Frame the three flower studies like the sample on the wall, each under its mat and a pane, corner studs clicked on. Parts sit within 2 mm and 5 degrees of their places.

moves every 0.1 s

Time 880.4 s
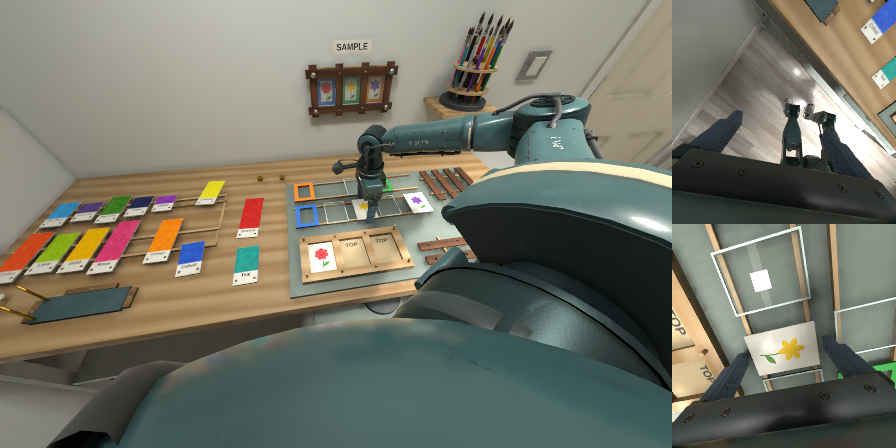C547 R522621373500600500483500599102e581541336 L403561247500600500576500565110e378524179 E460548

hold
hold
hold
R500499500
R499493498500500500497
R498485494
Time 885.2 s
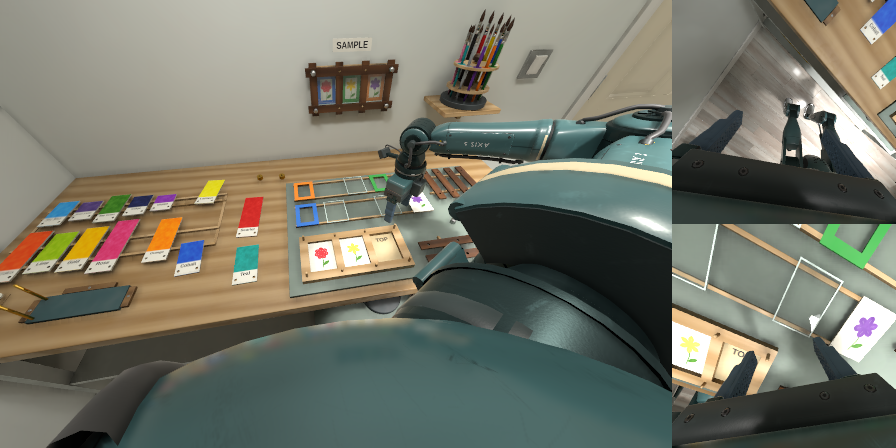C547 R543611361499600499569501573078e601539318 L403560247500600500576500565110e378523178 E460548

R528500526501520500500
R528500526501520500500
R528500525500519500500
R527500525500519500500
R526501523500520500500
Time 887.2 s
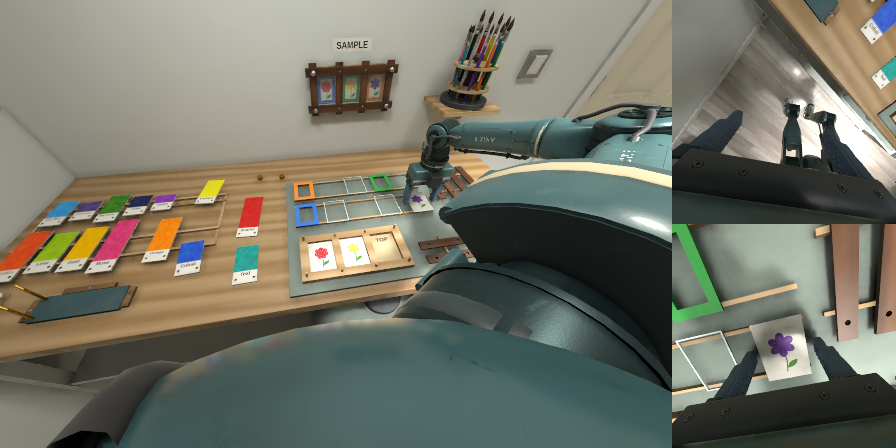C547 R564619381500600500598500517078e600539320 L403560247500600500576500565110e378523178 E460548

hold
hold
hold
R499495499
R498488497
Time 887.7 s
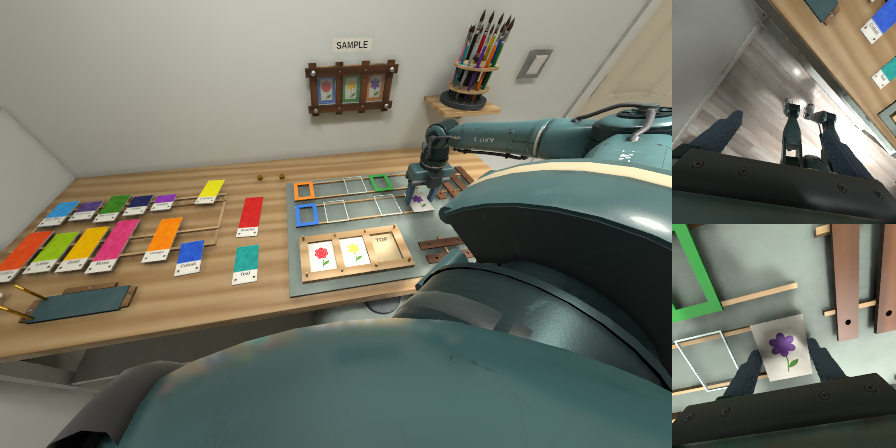C548 R564619380501600500598499517063e600539320 L403560247500600500576500565110e378523178 E460548

R492482490500500501497
R485479479
R477483469
R473491462
R471499459
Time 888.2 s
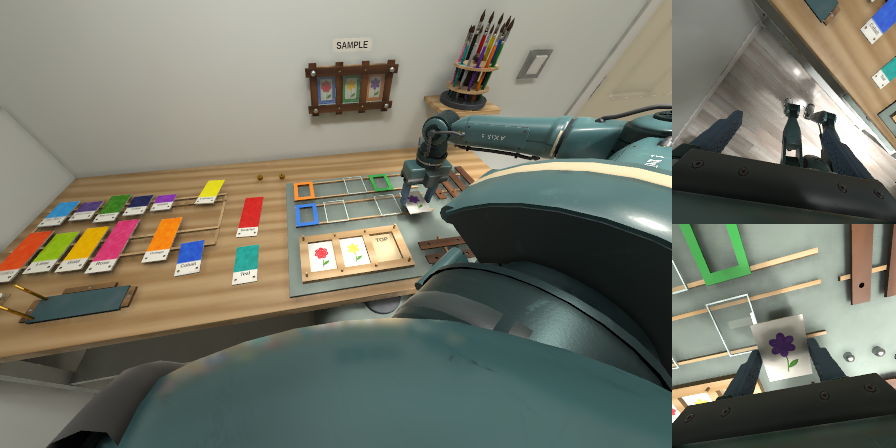C547 R555611368500600500598500517063e604537315 L403560247500600500576500565110e378523179 E460548

R470501458
R469500458
R469500458
R469501459e497503506
R471502461e495504509
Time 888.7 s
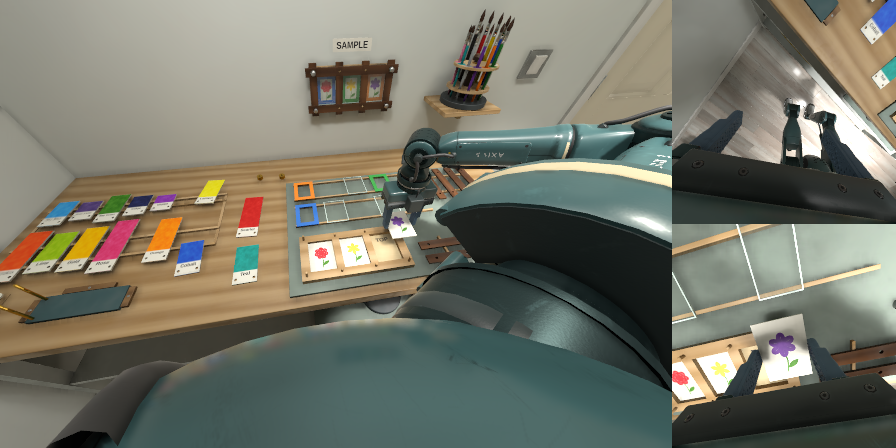C547 R539611346500600500598500517063e604537314 L403559247500600500576500565110e378523179 E460548

R477505468e493503511
R484511479e492501510
R492512489e494501507
R497507495e497501503
Re499500500
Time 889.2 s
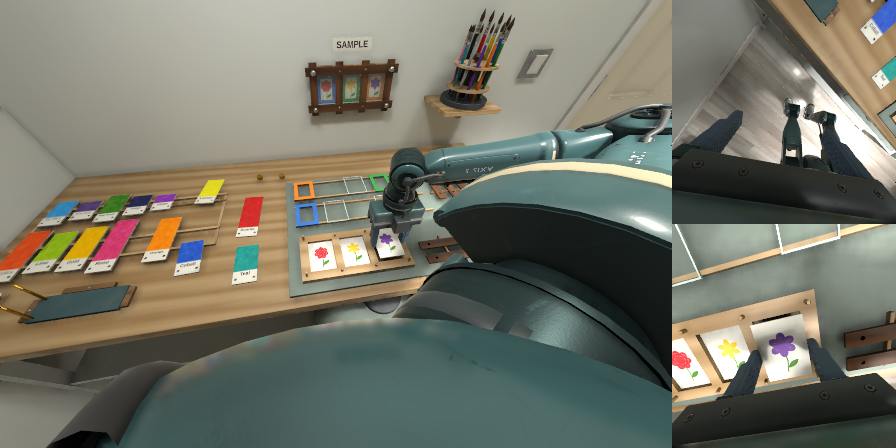C548 R532614336500600500599500517063e601538318 L403559247500600500576500565110e378523178 E460548

hold
hold
hold
R500505501
R500509501500500499500
R500509500
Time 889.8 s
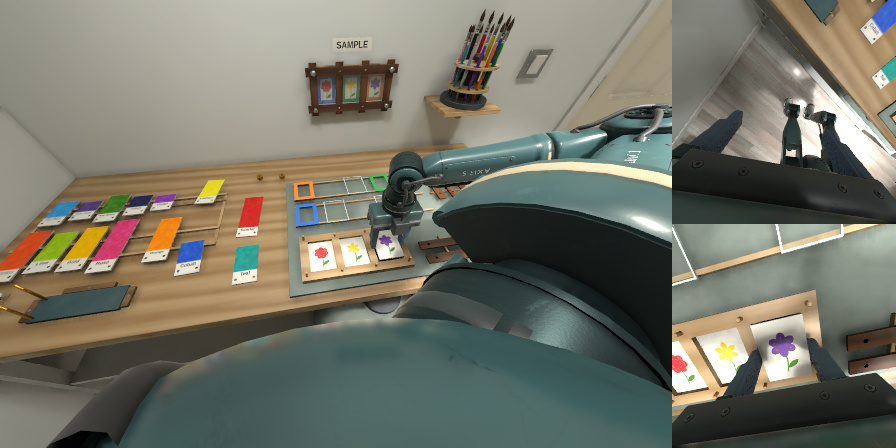C547 R532617336500600500599500517063e601538319 L403559247500600500576500565110e378523178 E460548

R499505500
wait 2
R500500500
hold
R500500500500500500506
hold
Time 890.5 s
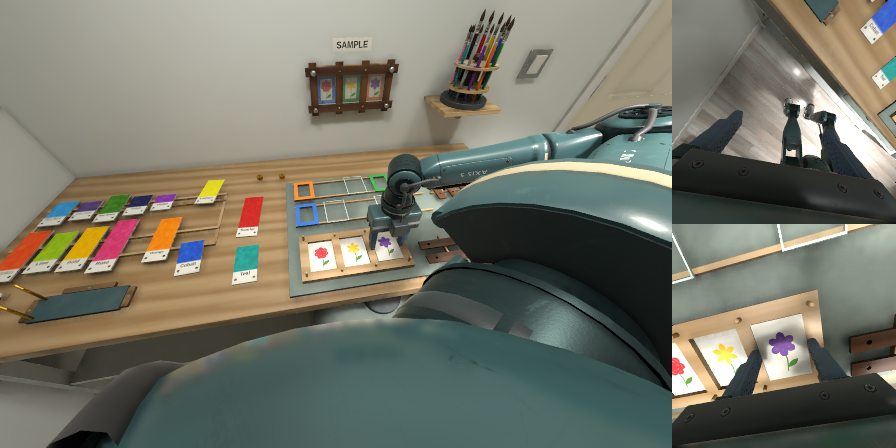C547 R532618336500600500598500517069e600538320 L403559247500600500576500565110e378523178 E460548

R500499501
R497492502
R491484505
R477483512
R464487520500500500509
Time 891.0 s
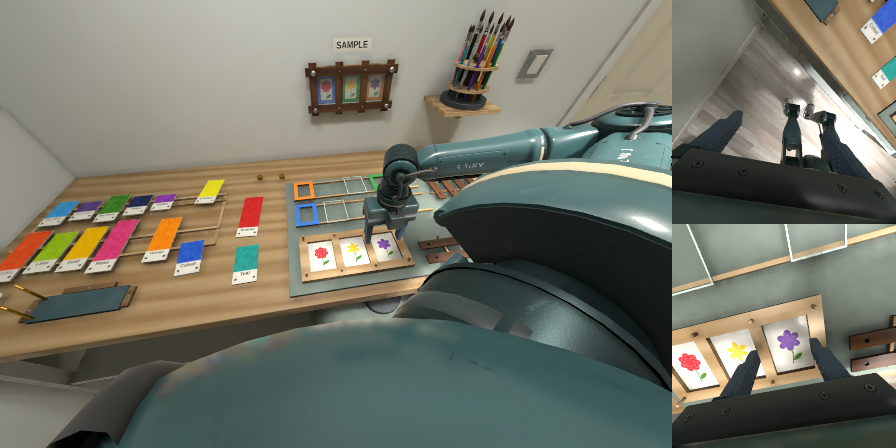C547 R528613339500600500599500517069e598539323 L403559247500600500576500565110e378523179 E460548

R455493524e461503538
R452497526e454501537
R450499527
R450500527500500501500
R450500527
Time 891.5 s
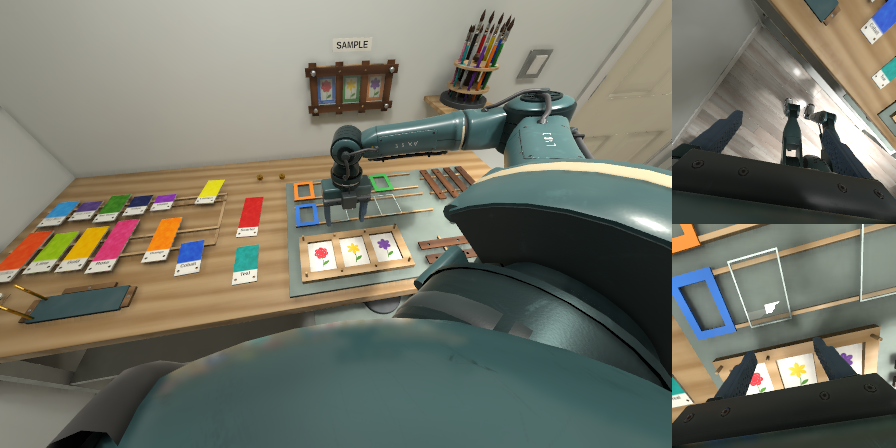C547 R503611352500600499598500517078e575540340 L403560247500600500576500565110e378523178 E460548

R451500527
R453501526
R456502524
R468509518
R482514510e479503503
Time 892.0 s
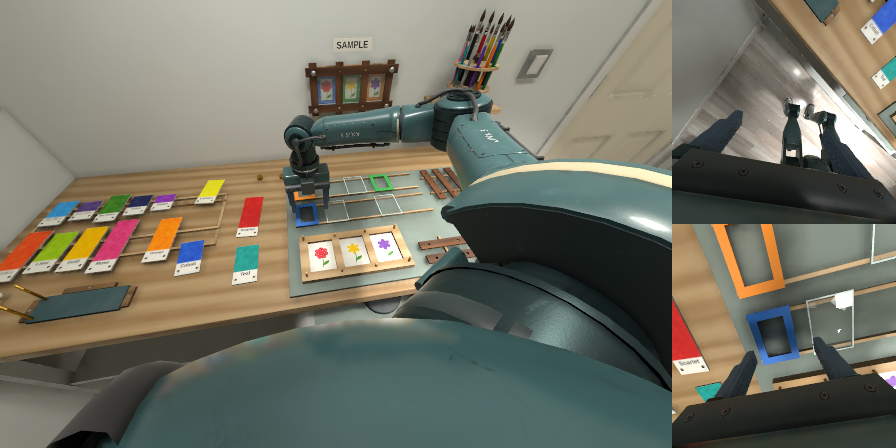C548 R480613365500600499598500517078e551543347 L403560247500600500576500565110e379523178 E460548

R493512505
hold
hold
hold
hold
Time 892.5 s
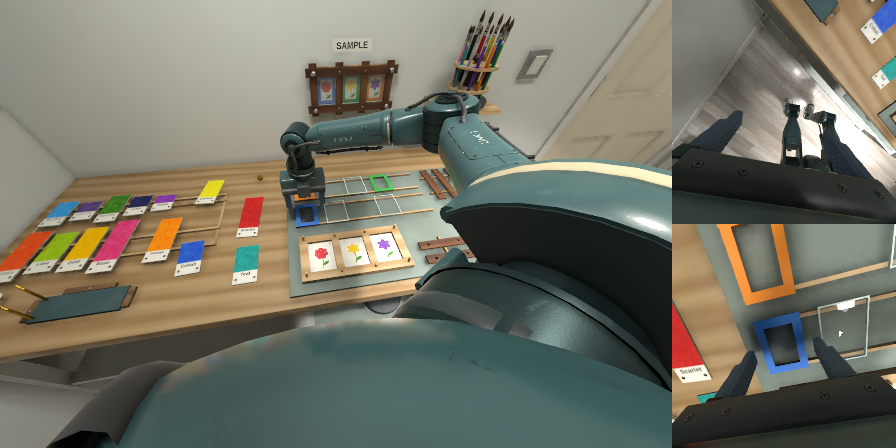C547 R478616366500600499598500517078e548543348 L403560247500600500576500565110e378523178 E460548

hold
R499504500
R499509500
R499510500
R500507500
R500504500
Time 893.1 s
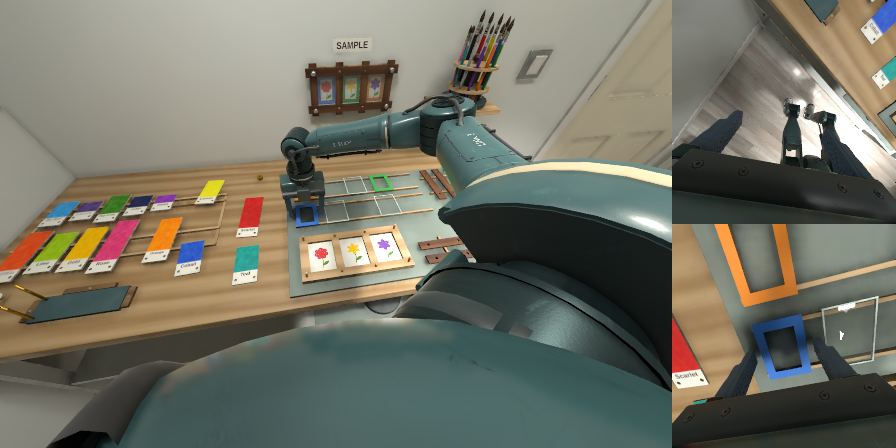C547 R478619366500600499598500517078e548545348 L403560247500600500576500565110e378523178 E460548

hold
R500501500
R500501499500500500483
hold
hold
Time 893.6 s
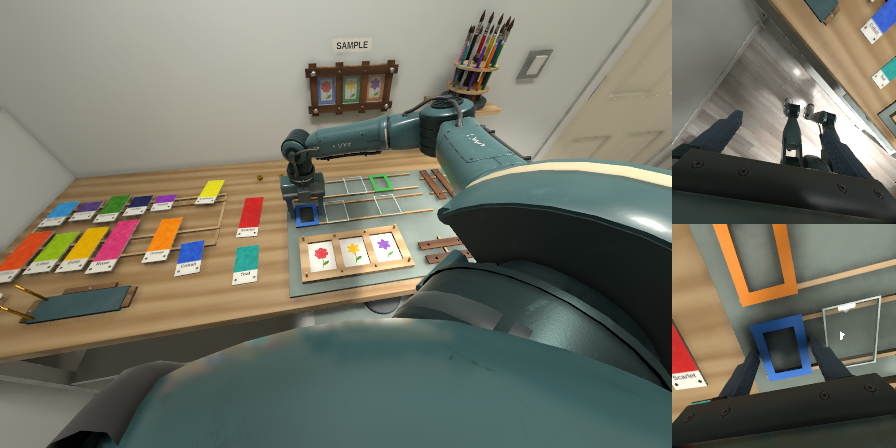C547 R478620366500600499598500517067e547545348 L403560247500600500576500565110e378523178 E460548

hold
R500498500
R501491497
R503483491500500500497
R508479477
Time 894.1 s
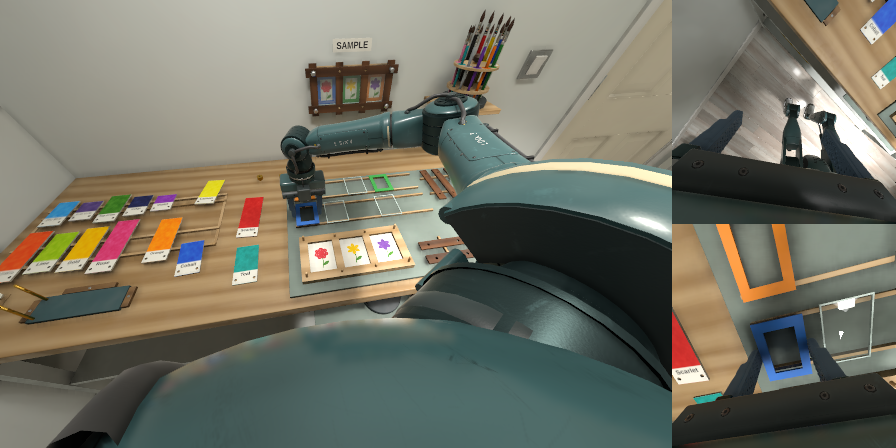C548 R479617364500600499598500517063e549544348 L403560247500600500576500565110e378523178 E460548

R513481462
R517489452
R518497448
R518501447
R517503450
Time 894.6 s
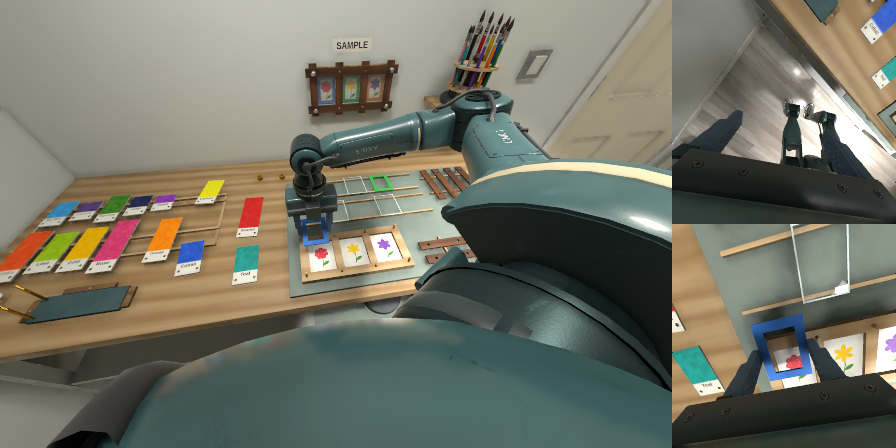C547 R487611340499600500598501517063e560542346 L403560247500600500576500565110e378523178 E460548

R512508462e506502498
R508513476e502503499
R504510489e500502500
hold
hold
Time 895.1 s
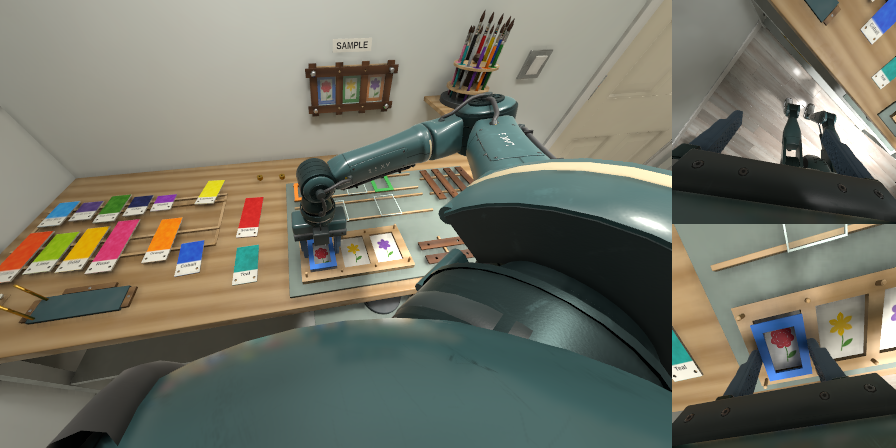C548 R491615329500600499598501517063e562543345 L403560247500600500576500565110e378523178 E460548

hold
hold
R500504501
R500509502
R500509502
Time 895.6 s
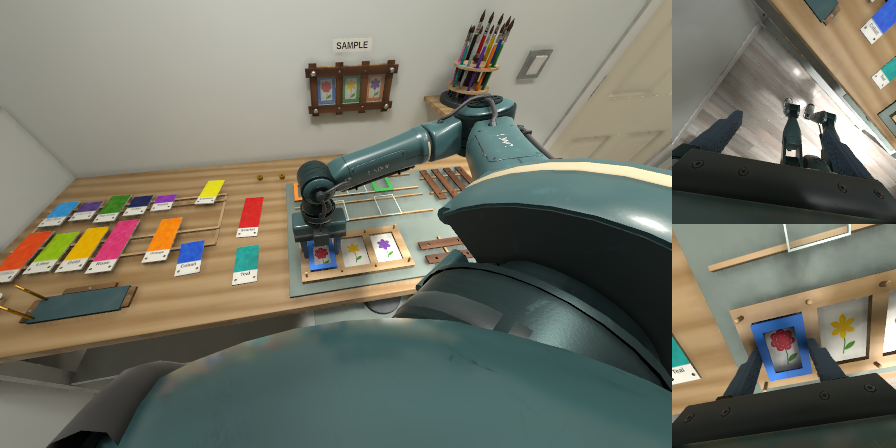C547 R491617329500600499598501517063e562544345 L403560247500600500576500565110e378523178 E460548

R500505501
hold
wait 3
R500501499
hold
hold
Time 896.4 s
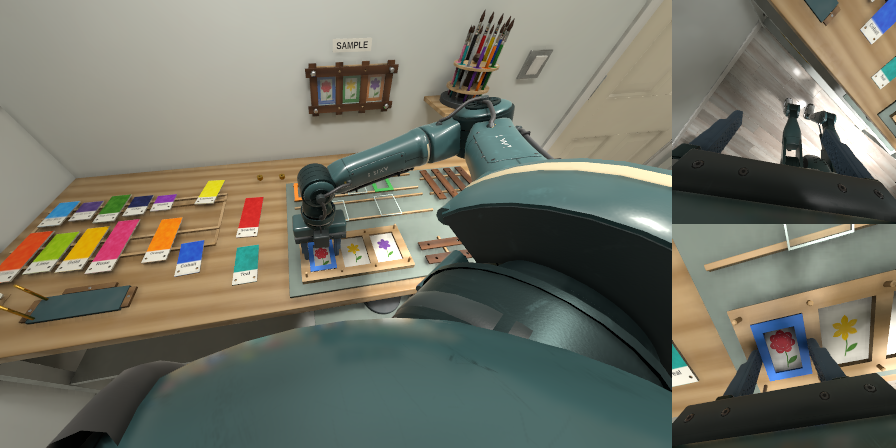C547 R491618329500600499598501517063e561544345 L403560247500600500576500565110e378523178 E460548

hold
R500500500500500500506
hold
hold
hold
R501495502
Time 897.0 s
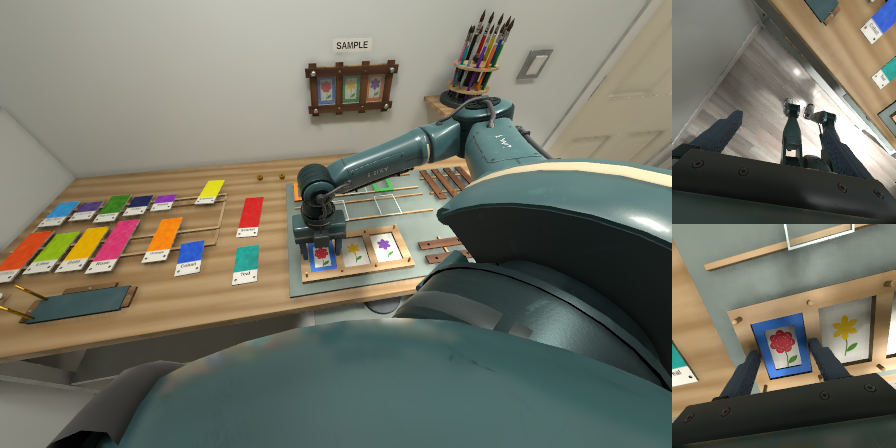C547 R491618329500600499598501517069e561544345 L403560247500600500576500565110e378523178 E460548

R503487506
R510482516
R520485530
R527490542500500500509
R530496548
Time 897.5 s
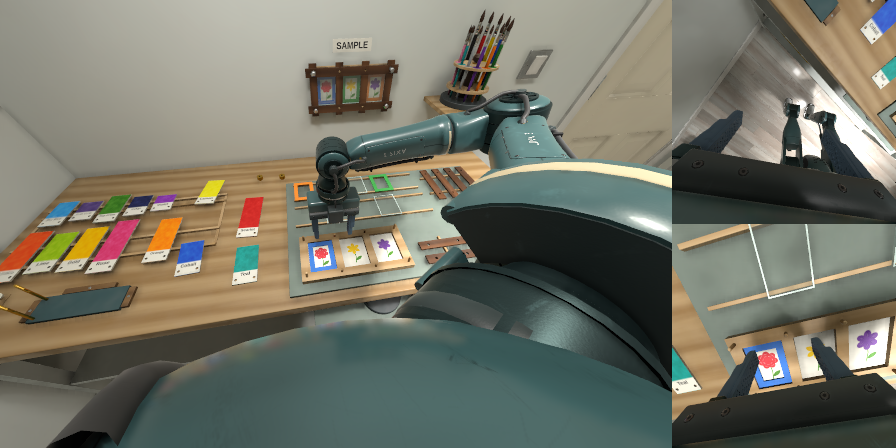C547 R499611343499600499598501517078e571541342 L403560247500600500576500565110e378523178 E460548

R531499549
R532500550
R532500550
R532500550
R531500549
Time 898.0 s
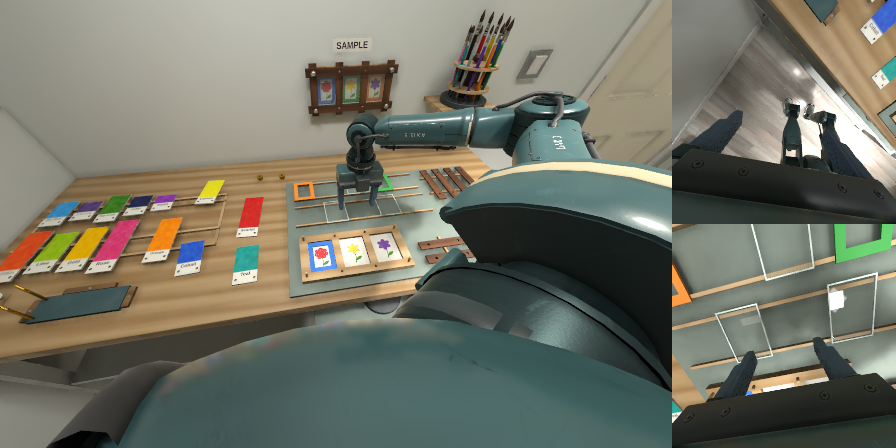C547 R516611369500600499598500517078e580540337 L403560247500600500576500565110e378523178 E460548

R531500550e502495500
R530500549e497495502
R531499550e493499504
R531500548
R530501547
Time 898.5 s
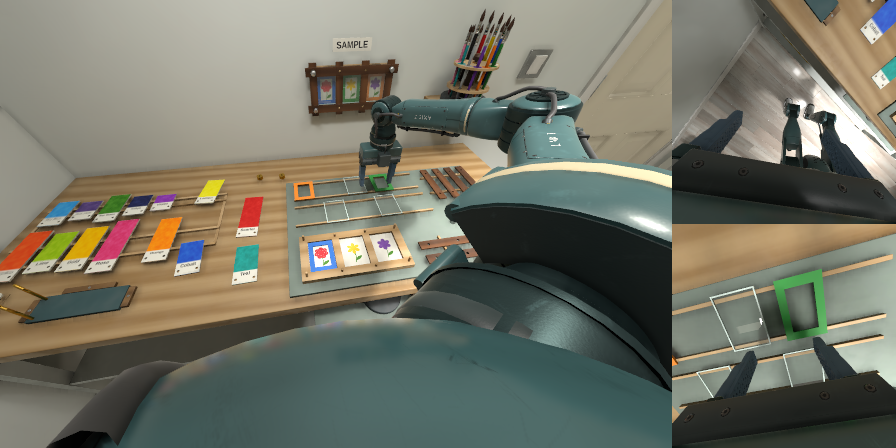C547 R532611395500600499598500517078e578539338 L403559247500600500576500565110e378523178 E460548

R524505540
R516512527
R508514514
hold
R500502501
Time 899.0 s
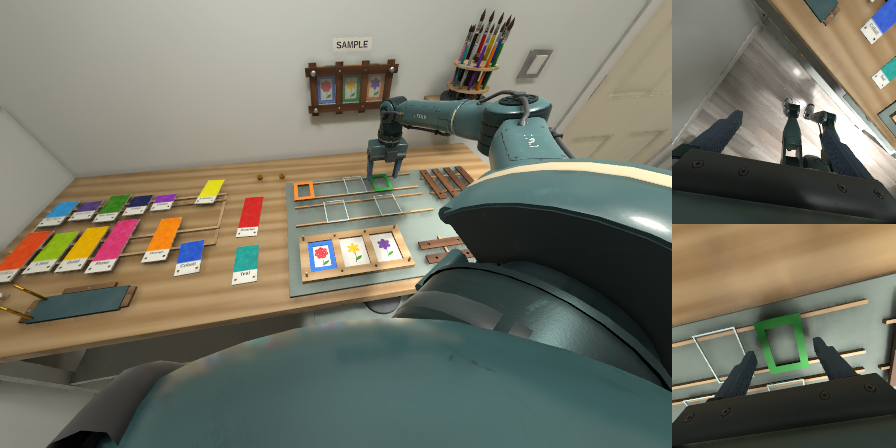C548 R538616405500600499598500518078e572542341 L403559247500600500576500565110e378523178 E460548

hold
hold
R500505499
R500510499
R500511499
R500508500
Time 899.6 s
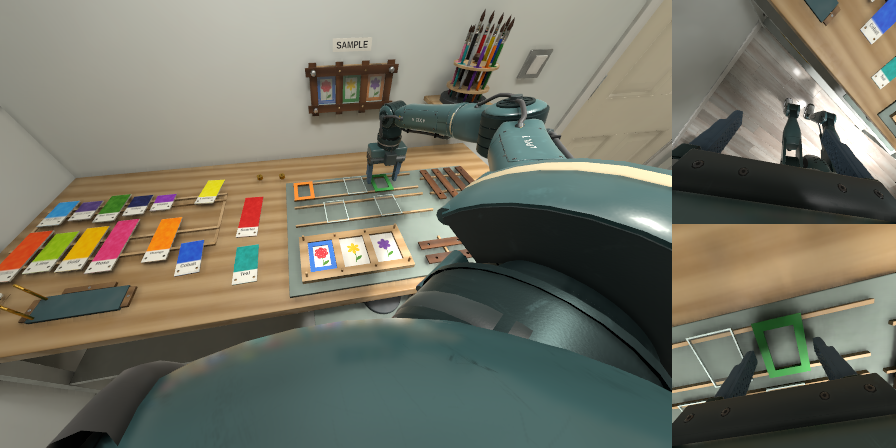C547 R538619405500600500598500518078e571543342 L403559247500600500576500565110e378523178 E460548

R500504500
R500502500
hold
R500500500500500500483
hold
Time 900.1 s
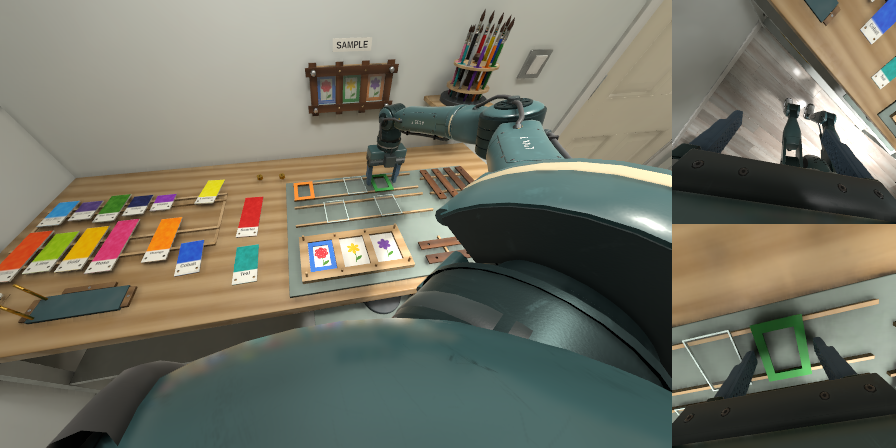C547 R538620405500600500598500518075e571543342 L403559247500600500576500565110e378523178 E460548

hold
R500500500
R500499499
R499491496
R497482491500500500497
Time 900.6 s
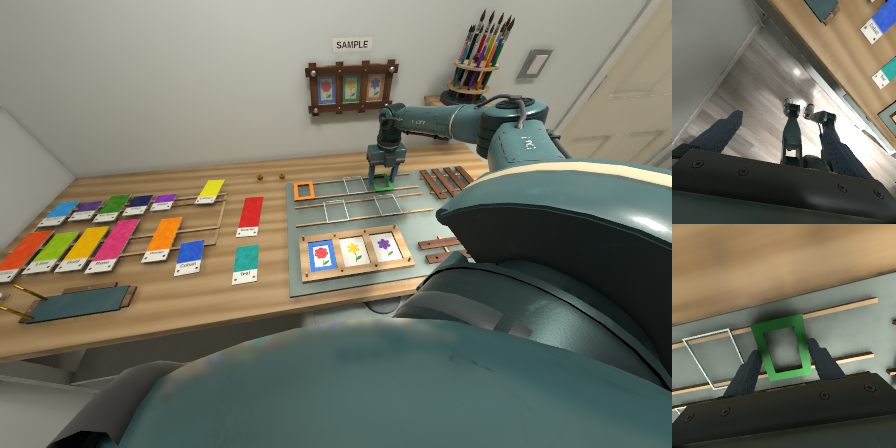C548 R538619404500600500598500518063e572543341 L403559247500600500576500565110e378523178 E460548

R491478477
R485481462
R482489452
R481496447
R480500446
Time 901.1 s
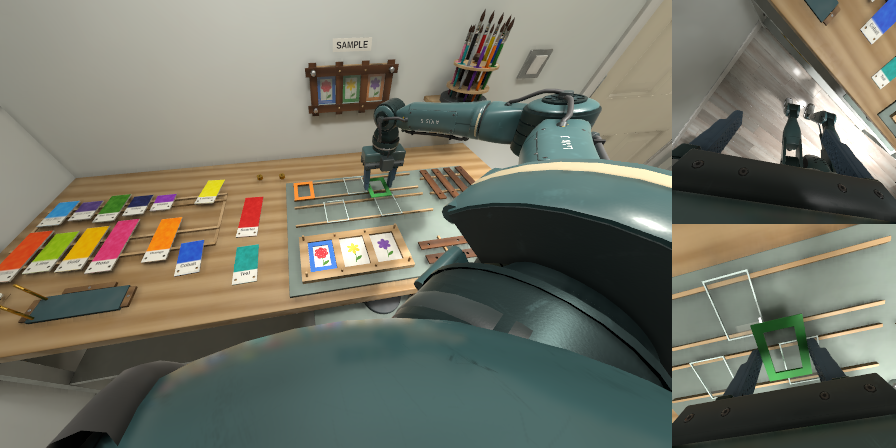C547 R531611385500600500598500518063e584540335 L403559247500600500576500565110e378523179 E460548

R479501445
R479501445
R479501444
R479501444
R479501445
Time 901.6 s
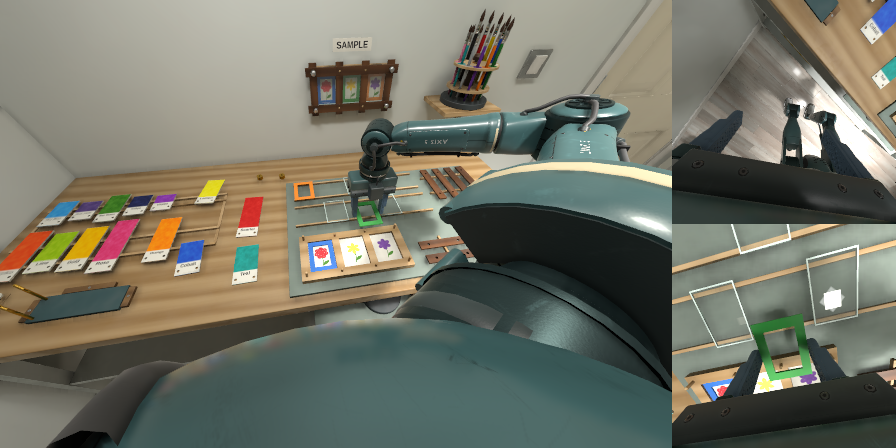C547 R520611356500600500598500517063e589540331 L403559247500600500576500565110e378523179 E460548

R479501446e494499506
R481502449
R485508462
R491513477
R496510490
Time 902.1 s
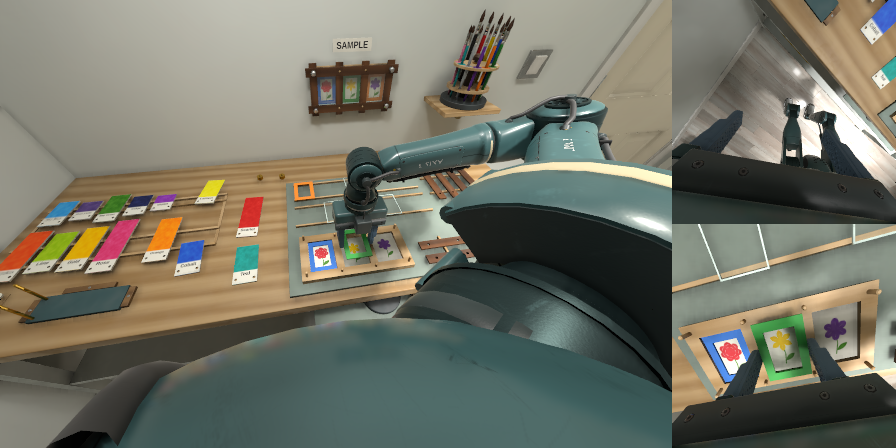C547 R512614334500600500598500517063e584541334 L403560247500600500576500565110e378523179 E460548

R499504496
hold
hold
R500505501
R500509501
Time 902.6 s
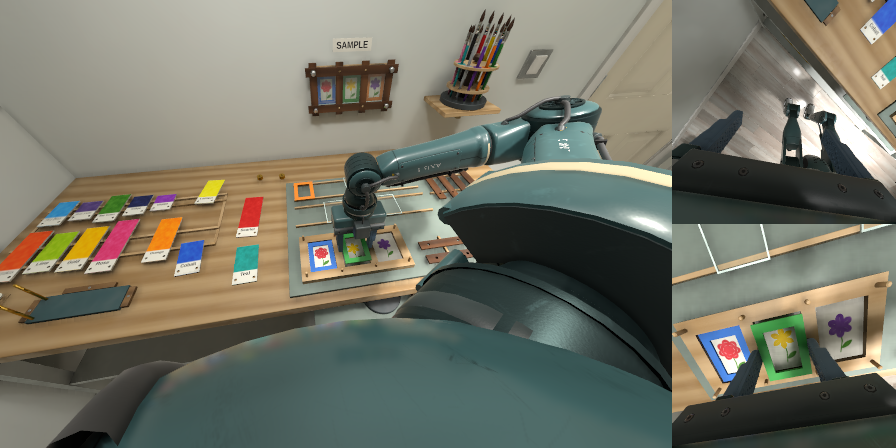C547 R511615333499600500598501517063e584541335 L403560247500600500576500565110e378523178 E460548

R500508500
R499504500
R499502500
hold
hold
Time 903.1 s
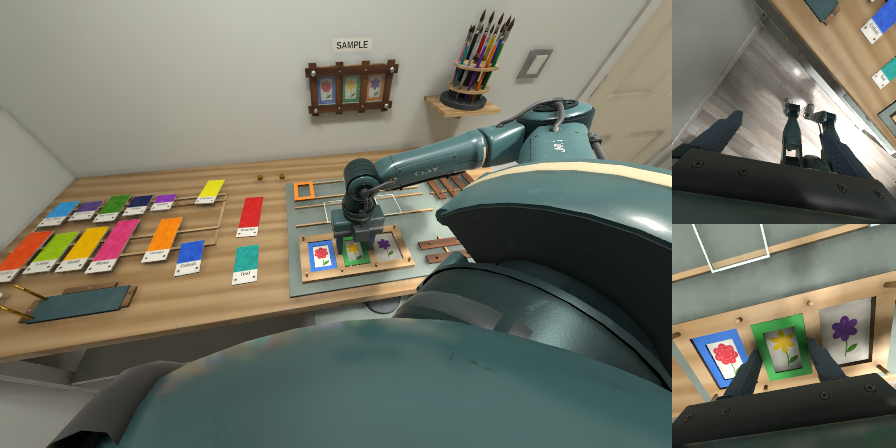C547 R511618333499600499598501517063e583542335 L403560247500600500576500565110e378523178 E460548

hold
R500500500500500500506
hold
hold
hold
R499495501
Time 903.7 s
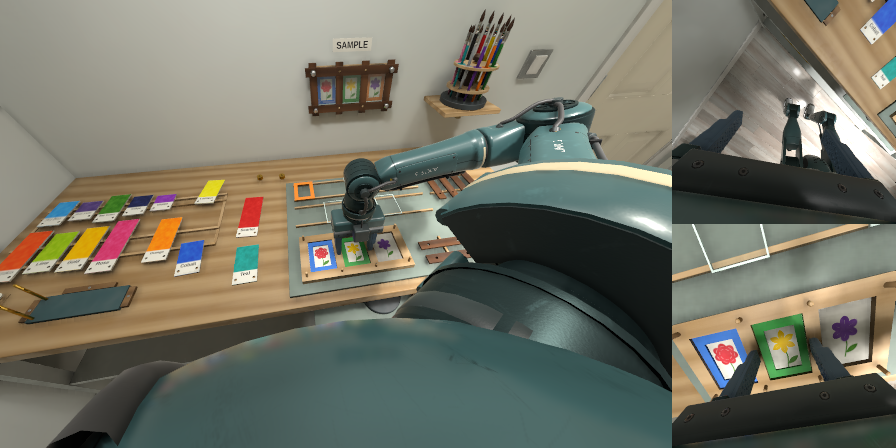C547 R511618333500600499598501517069e583542335 L403560247500600500576500565110e378523178 E460548

R497487504
R491483514
R483485528
R476490539500500500509
R472495544e472497516
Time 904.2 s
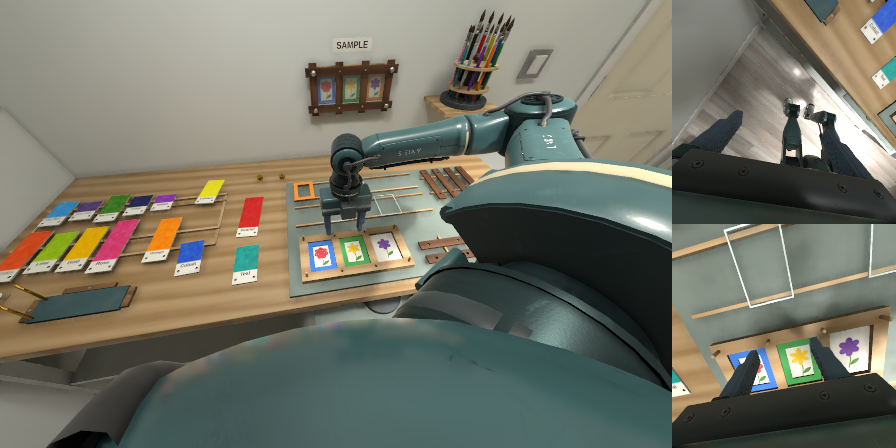C547 R503611346499600499598501518074e578541338 L403560247500600500576500565110e378523178 E460548

R471498545e468496516
R471499547
R471500547
R471500547
R471499546
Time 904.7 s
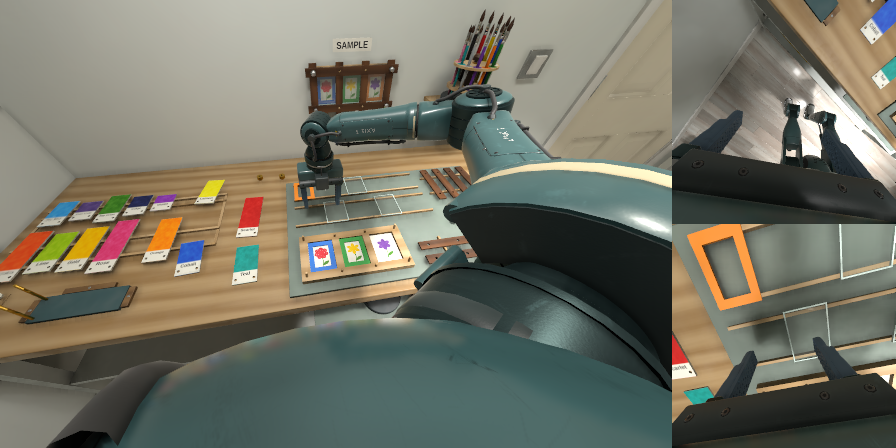C547 R488611370500600499598500518078e559541346 L403560247500600500576500565110e378523178 E460548

R471499546
R471501545
R472503544
R477507536
R485513524
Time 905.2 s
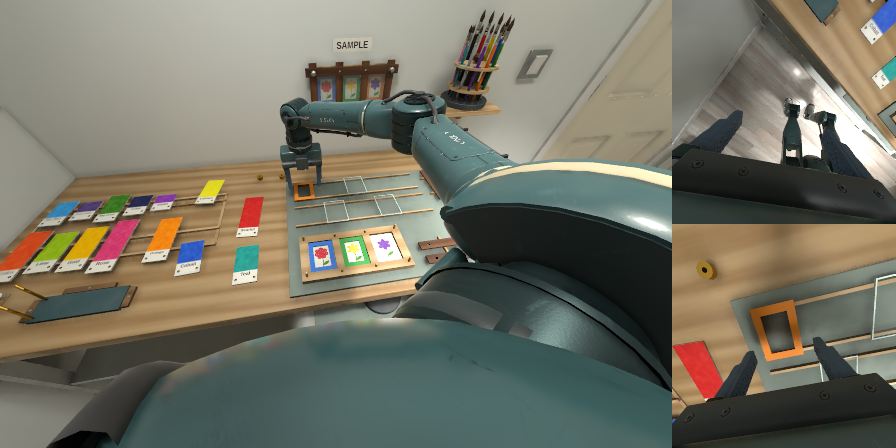C547 R474613392500600499598500518078e535544348 L403560247500600500576500565110e378523178 E460548

R494515512
hold
hold
R500500500
hold
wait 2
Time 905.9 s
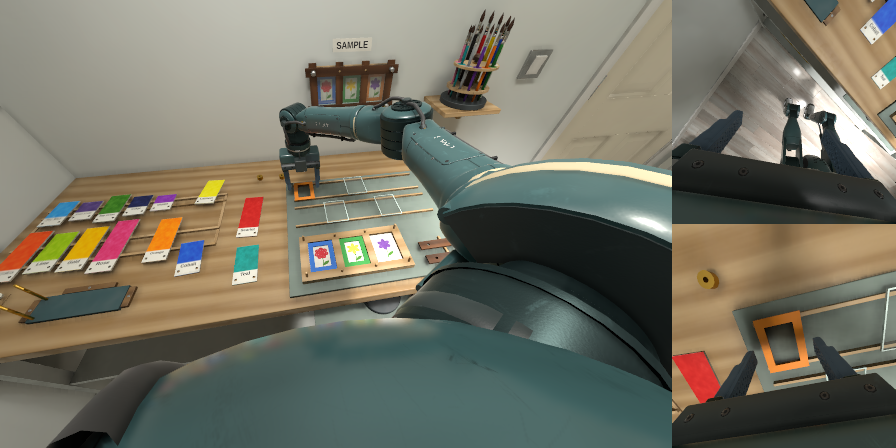C547 R473616394500600500598500518078e530546347 L403560247500600500576500565110e378523178 E460548

R500505500
R500510501
R499511501
R499507501
R500504500
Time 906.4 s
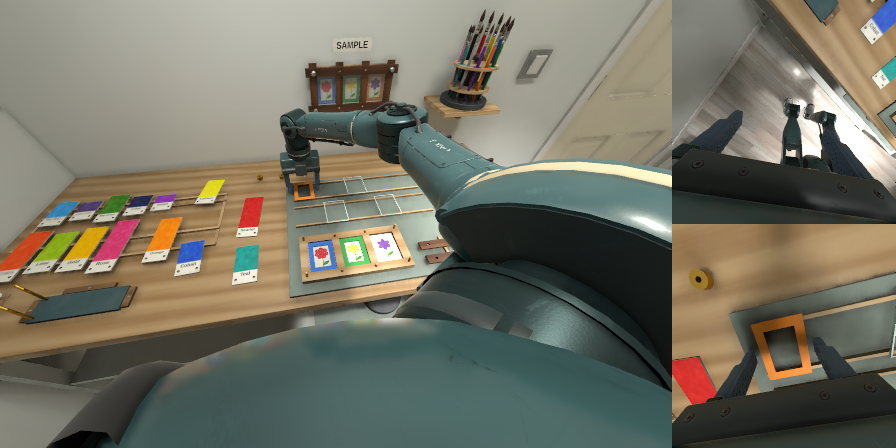C547 R473620394500600500598500518078e529548347 L403560247500600500576500565110e378523178 E460548

hold
R500501500
R500501500500500500483
hold
hold
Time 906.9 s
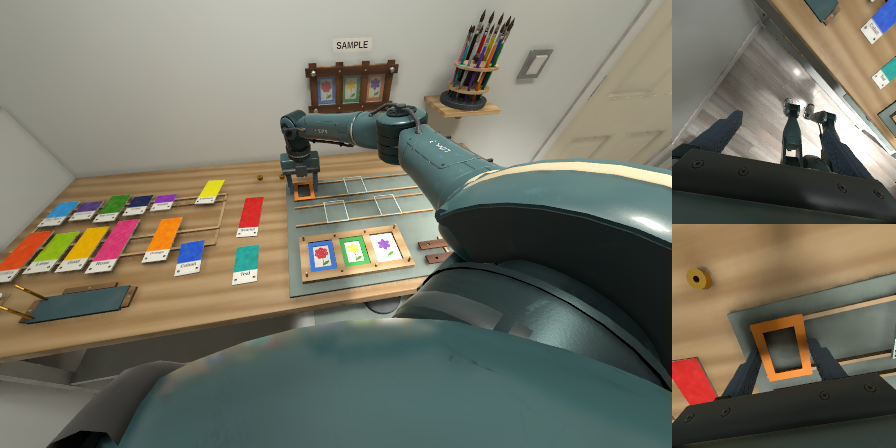C547 R473620394500600500598500518064e529548347 L403560247500600500576500565110e378523178 E460548

hold
R500498500
R502491498
R506483495500500500497
R516478486
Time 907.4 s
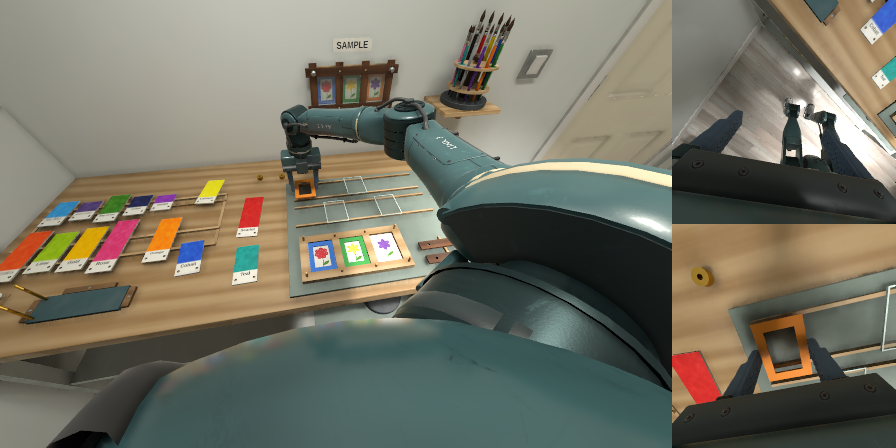C547 R475616392500600500598500518063e532546347 L403560247500600500576500565110e378523178 E460548

R526479476e546483503
R534487467
R538496463
R540501461
R540501461
